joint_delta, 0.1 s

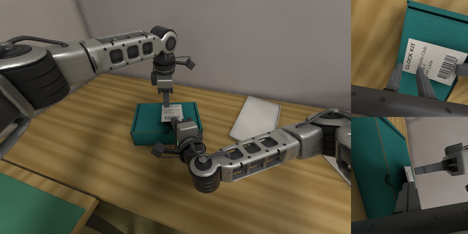R joints 68 30 -106 127 -20 -86 11, 451 -25 915, 95 24 -21, 21 0 98, 0. L joints 94 2 -93 54 92 -88 -39, 551 -1 928, 5 0 -100, -100 2 -5, 29. Torso joints 364. Base. Head -4 43. Camera 123 -6 1242, 73 -5 -68, -7 -100 0

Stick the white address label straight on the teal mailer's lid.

R500503511505532506497501 L479457496446487517490500 B500500500
